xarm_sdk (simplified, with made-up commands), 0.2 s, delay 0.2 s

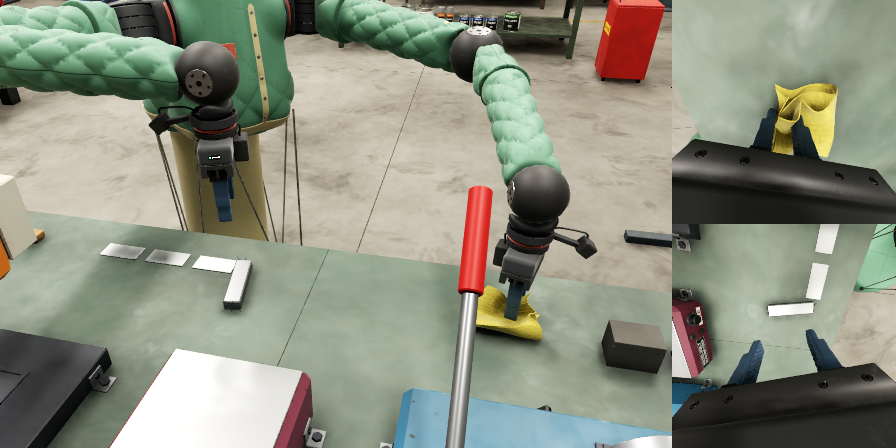R 744 -279 192, 0 0 -100, -91 42 0, 60. L 1039 93 16, 5 -8 -100, 48 -87 9, 23. Camera 1492 -519 636, -72 43 -54, 52 85 -2
right.set_servo_cartesian([743.7, -278.8, 191.6, 179.9, 0.1, -114.9])
right.set_gripper_position(463)
left.set_servo_cartesian([1039.2, 92.6, 15.7, 174.7, -0.4, 29.2])
left.set_gripper_position(175)

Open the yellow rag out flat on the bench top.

right.set_servo_cartesian([743.6, -278.8, 191.6, 179.9, 0.0, -114.8])
left.set_servo_cartesian([1038.7, 92.5, 12.2, 175.2, -0.2, 29.1])
left.set_gripper_position(92)
